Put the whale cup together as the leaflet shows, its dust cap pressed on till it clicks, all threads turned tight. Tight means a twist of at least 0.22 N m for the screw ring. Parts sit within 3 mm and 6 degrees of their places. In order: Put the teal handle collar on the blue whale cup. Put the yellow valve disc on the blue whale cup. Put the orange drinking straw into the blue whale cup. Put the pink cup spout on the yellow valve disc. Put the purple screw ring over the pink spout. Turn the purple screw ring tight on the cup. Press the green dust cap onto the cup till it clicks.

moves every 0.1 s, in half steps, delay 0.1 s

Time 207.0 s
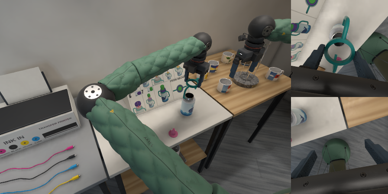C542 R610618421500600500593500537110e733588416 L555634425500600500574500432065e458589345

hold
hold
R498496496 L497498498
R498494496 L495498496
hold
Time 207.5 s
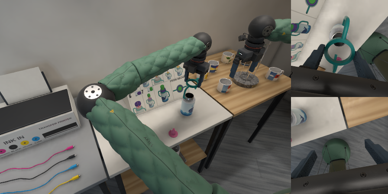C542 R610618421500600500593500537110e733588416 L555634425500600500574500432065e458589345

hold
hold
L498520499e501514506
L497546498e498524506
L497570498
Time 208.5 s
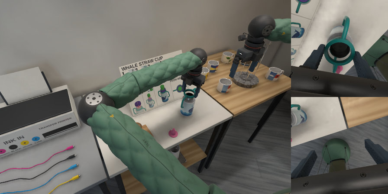C542 R610618421500600500593500537110e733588416 L554653425500600500574500432065e456598346

hold
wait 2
L500502497
L500506497
L500508497
L500506497
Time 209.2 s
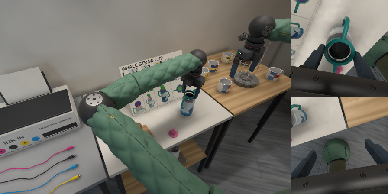C542 R610618421500600500593500537110e733588416 L554654425500600500574500432065e456599346

L500508497
L500508497
L500508497e502506504
L498508499
L498508499
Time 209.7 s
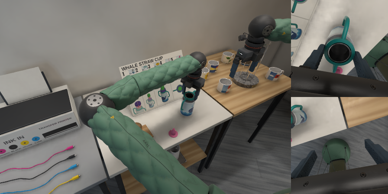C542 R610618421500600500593500537110e733588416 L554657425500600500574500432065e456600346

L500508497
L498508496
L498508496
L500506497
L500506497
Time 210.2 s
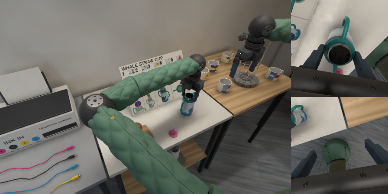C542 R610617421500600500593500537110e733588416 L554660425500600500574501432065e456601346

hold
hold
L500496497
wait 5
L498498499498500499514
hold
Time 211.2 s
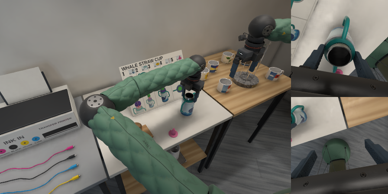C542 R610617421500600500593500537110e733588416 L554660425500600500574500432065e456601346

hold
hold
L498484496
L492458494
L472440491
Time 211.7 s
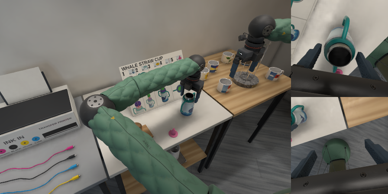C542 R610618421500600500593500537110e733588416 L554660425500600499574499432079e456601346

L437438487501498498500
L411454482501498498460e457494444
L391474477500498500460e452500435
L387488476500500500460e453508433
L381500477500500500465e451520429
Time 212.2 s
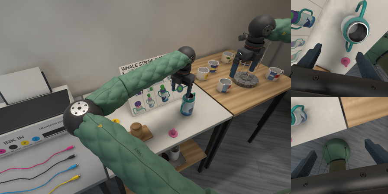C542 R610617421500600500593500537110e733588416 L534648422501600500574499433061e444598330

L384508477e455520430
L387514476
L387518476
L387522476
L387528476e471526440
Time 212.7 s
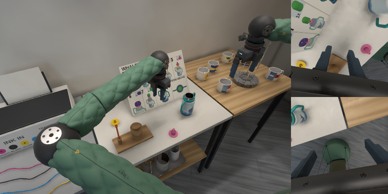C542 R610617421500600500593500537110e733588416 L505651417501600500574499433036e432603310

L391532477e476520443
L391534477
L393538478
L393544478
L397548479500498500500e486526456
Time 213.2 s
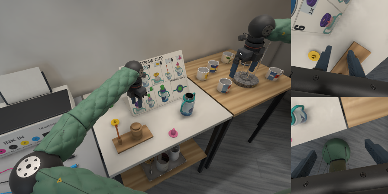C542 R610617421500600500593500537110e733588416 L476661411501600500574499433036e426610293

L400552479e490520464
L405554480
L416552481
L435542486
L460526492
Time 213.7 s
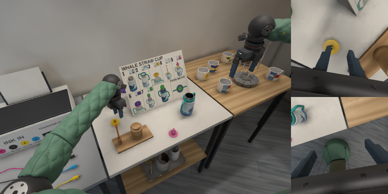C542 R609617421500600500593500537110e733588416 L452675407502600500575499434036e423615283

L485510496
hold
hold
hold
hold
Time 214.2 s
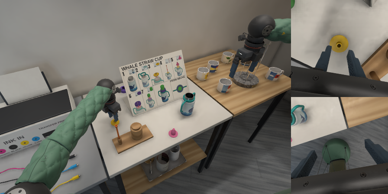C542 R609617421500600500593500537110e733588416 L448678406501600500575499434036e423616282

hold
L504494501
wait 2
L504496498
hold
L503498500
L502512501
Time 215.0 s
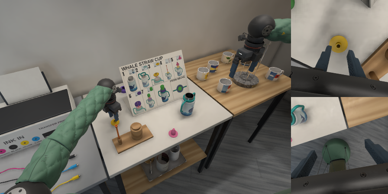C542 R609617421500600500593500537110e733588416 L449677406501600500575499434036e423616282

L502532501
L503540500
L503536500
L502520501
Le504500518
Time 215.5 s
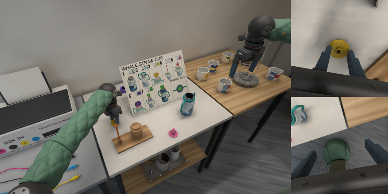C542 R609617421500600500593500537110e733588416 L449685407501600500575499434036e423619283

hold
L504496498500500503475
hold
L501496498500500500500
hold
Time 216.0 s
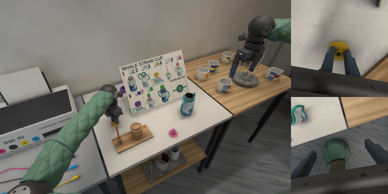C542 R609617421500600500593500537110e733588416 L449686407500600500575500434015e423618283

hold
L503496500500500500496
hold
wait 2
L508464499
L517432501
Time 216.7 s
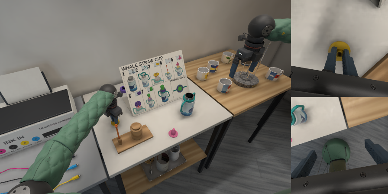C542 R609617421500600500593500537110e733588416 L449684407501600500575499434015e423618283

L538408506
L563410510e509472537
L582416515e512470547
L595428518e516468558
L604440519
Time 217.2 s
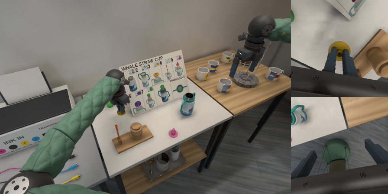C542 R610618421500600500593500537110e733588416 L465664410501600500575499434015e425610290

L609446519
L611454517
L609460519e527480574
L614466519e532478580
L615468521e533480578
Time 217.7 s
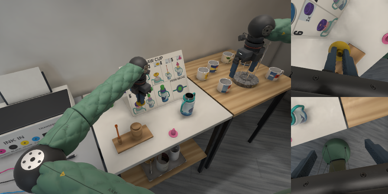C542 R609617421500600500593500537110e733588416 L493653415500600500575499434015e430604305

L615474518e538484582
L614476519e539486581
L617480519e545486585
L614484519e550488586
L614486519e554490587
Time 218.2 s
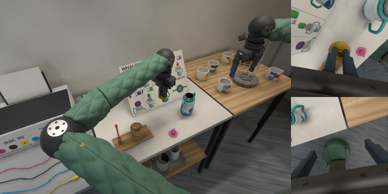C542 R610617421500600500593500537110e733588416 L523648420500600499575499434015e440598325

L615490521e557494587
L617494519e559494584
L611498517
L589500513
L561500509
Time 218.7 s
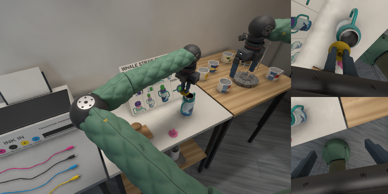C542 R610618421500600500593500537110e733588416 L551647425500600499575499434015e455595343

L530498503
hold
hold
L497498498
hold
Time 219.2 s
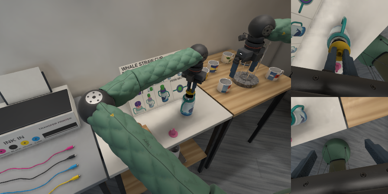C542 R610617421500600500593500537110e733588416 L555647426501600500575499434015e457596346

hold
L498498496
L495498496
L495498496
hold
